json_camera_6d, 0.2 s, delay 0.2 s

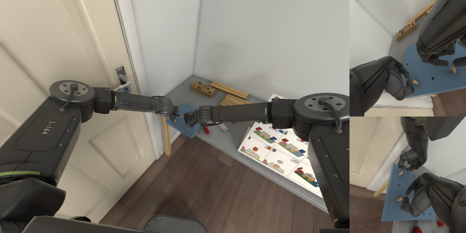R 74 47 682, 2 64 77, -46 -67 57, 1, tips 15 29 91, 16 47 92, 5 38 52, -9 36 47, -18 35 42. L -2 9 720, 3 67 74, -30 72 -63, 1, tips 15 -29 91, 16 -47 92, 6 -38 52, -8 -36 47, -18 -35 42. Base. Camera 1343, 0 -68 -73
{"right": {"position": [0.074, 0.047, 0.682], "rotation": [-0.886, 0.367, -0.285, -0.464, -0.675, 0.574], "gripper": 0.001, "thumb": [0.015, 0.029, 0.091], "index": [0.016, 0.047, 0.092], "middle": [0.005, 0.038, 0.052], "ring": [-0.009, 0.036, 0.047], "little": [-0.018, 0.035, 0.042]}, "left": {"position": [-0.002, 0.009, 0.720], "rotation": [0.954, 0.202, -0.223, -0.299, 0.717, -0.630], "gripper": 0.001, "thumb": [0.015, -0.029, 0.091], "index": [0.016, -0.047, 0.092], "middle": [0.006, -0.038, 0.052], "ring": [-0.008, -0.036, 0.047], "little": [-0.018, -0.035, 0.042]}, "base": [0.000, 0.000, 0.000]}

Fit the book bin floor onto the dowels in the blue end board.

{"right": {"position": [0.118, -0.008, 0.612], "rotation": [-0.896, 0.346, -0.277, -0.441, -0.757, 0.483], "gripper": 0.011, "thumb": [0.015, 0.023, 0.091], "index": [0.014, 0.056, 0.092], "middle": [0.005, 0.037, 0.059], "ring": [-0.009, 0.035, 0.051], "little": [-0.018, 0.034, 0.047]}, "left": {"position": [-0.002, -0.004, 0.705], "rotation": [0.953, 0.203, -0.223, -0.300, 0.714, -0.632], "gripper": 0.011, "thumb": [0.015, -0.023, 0.091], "index": [0.014, -0.056, 0.091], "middle": [0.006, -0.036, 0.060], "ring": [-0.008, -0.035, 0.051], "little": [-0.018, -0.034, 0.047]}, "base": [0.000, 0.000, 0.000]}
